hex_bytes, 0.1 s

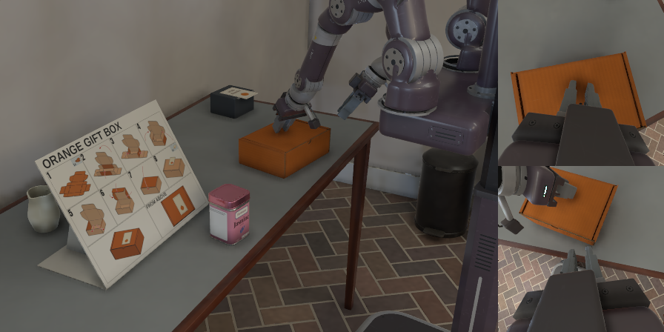R 280 652 1755, -58 81 8, 13 0 99, 20. L 97 701 1765, -30 81 51, 87 0 50, 20. Base. Camera 1579, 0 43 90, 100 0 0

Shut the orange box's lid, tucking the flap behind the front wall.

800800800800800800C9D8028007FA800800800C99800800800
